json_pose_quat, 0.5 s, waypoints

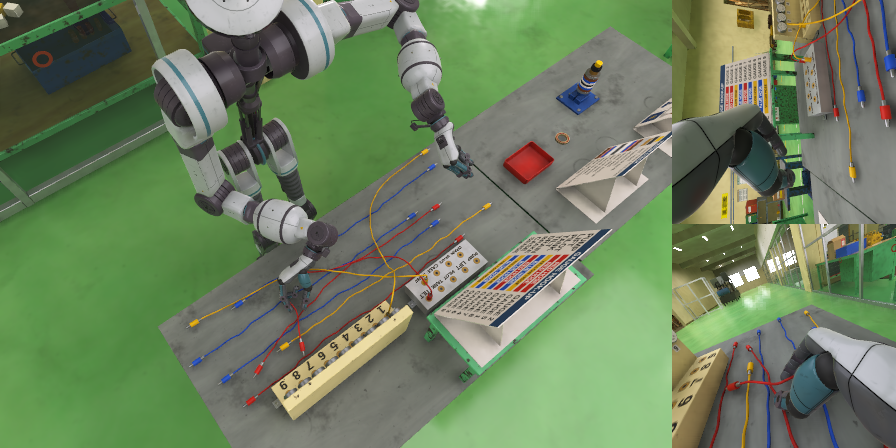R 508 -235 24, 67 -38 -63, -49 -87 0, 9, tips 21 37 153, 23 78 155, 9 53 90. L 541 471 224, 59 53 -60, -70 71 -7, 14, tips 21 -34 153, 23 -82 154, 9 -54 93. Base. Camera 1021 -468 1580, -38 30 -88, 62 78 0
{"right": {"position": [0.508, -0.235, 0.024], "rotation": [0.109, 0.873, -0.231, 0.414], "gripper": 0.009, "thumb": [0.021, 0.037, 0.153], "index": [0.023, 0.078, 0.155], "middle": [0.009, 0.053, 0.090]}, "left": {"position": [0.541, 0.471, 0.224], "rotation": [0.422, -0.355, 0.822, 0.142], "gripper": 0.014, "thumb": [0.021, -0.034, 0.153], "index": [0.023, -0.082, 0.154], "middle": [0.009, -0.054, 0.093]}, "base": [0.000, 0.000, 0.000]}

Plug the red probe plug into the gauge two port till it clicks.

{"right": {"position": [0.508, -0.235, 0.057], "gripper": 0.014, "thumb": [0.021, 0.034, 0.154], "index": [0.023, 0.083, 0.155], "middle": [0.009, 0.054, 0.093]}, "left": {"position": [0.541, 0.470, 0.224], "thumb": [0.022, -0.033, 0.153], "index": [0.023, -0.082, 0.155], "middle": [0.009, -0.054, 0.092]}}
